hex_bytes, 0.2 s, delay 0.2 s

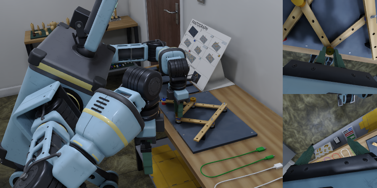R -21 513 612, 0 100 -1, 3 1 100, 110. L 105 687 1074, 0 100 0, 26 0 -97, 25. Base. Camera 744, -4 48 88, 100 8 0

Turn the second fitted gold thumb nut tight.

800800800800800800000800800800800800800AE6800800800
